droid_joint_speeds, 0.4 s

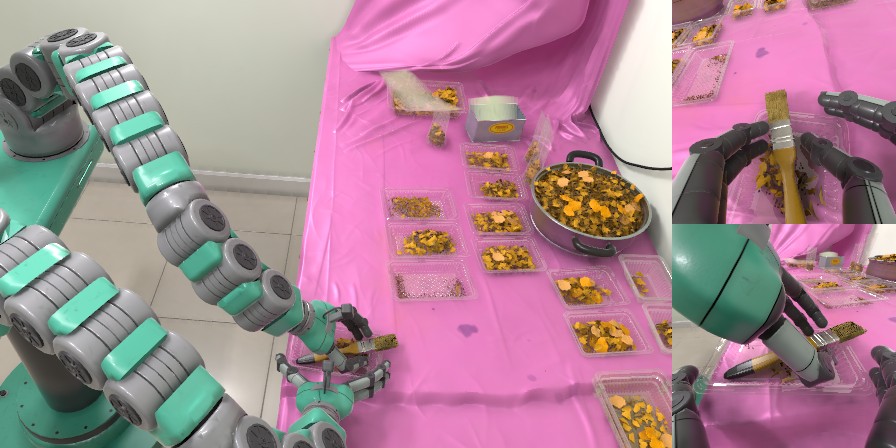R joints 35 27 -2 11 59 32 -43, 728 -286 26, 12 91 -39, 99 -11 5, 126, tips 0 -95 132, 12 93 134, -12 94 134. L joints -23 25 -17 10 136 -18 -12, 776 -252 31, 71 16 -69, 3 -98 -19, 34, tips 0 26 146, 12 -24 146, -12 -25 147. Camera 708 -868 932, 1 72 -69, 100 3 5

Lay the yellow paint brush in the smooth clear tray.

[0.00, 0.00, 0.00, 0.00, 0.00, 0.00, 0.00, 0.00, 0.000, 0.000, 0.000, 0.000, 0.000, 0.000, 0.000, 0.000, 0.000, -0.08, -0.10, 0.03, 0.07, 0.15, 0.02, -0.06, 0.73, 0.000, 0.000, 0.000, 0.000, 0.000, 0.000, 0.000, 0.000, 0.000]
